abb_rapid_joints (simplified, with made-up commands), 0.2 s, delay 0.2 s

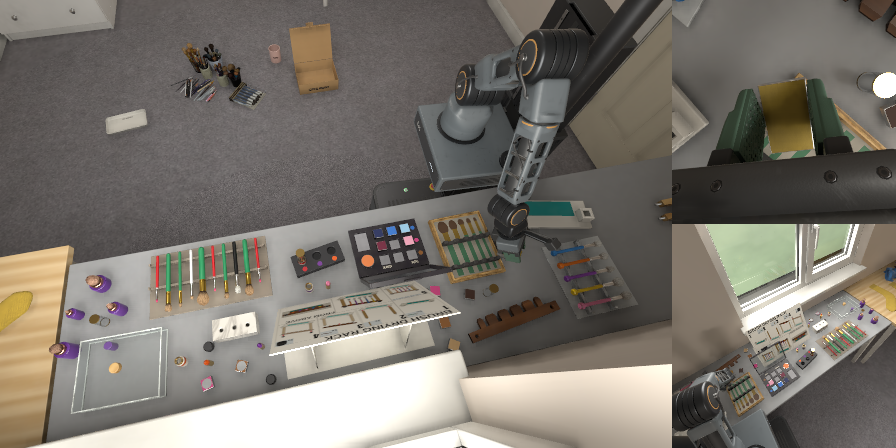R joints -84 32 121 70 28 57, 23 441 899, -41 31 -86, 59 81 1, 37. Torso joints 530. Base. Camera 578 717 1804, -6 -43 -90, -99 14 1
MoveAbsJ [-84.0,31.8,120.5,70.0,28.0,56.7], v10, fine, tool0;
g_MoveTo 37.1;
Set_torso [530.3];
Set_base [0.0,0.0,0.0];

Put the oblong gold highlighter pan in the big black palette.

MoveAbsJ [-69.5,29.5,124.9,67.6,28.5,57.8], v300, fine, tool0;
g_MoveTo 34.7;
Set_base [-0.1,0.0,0.0];
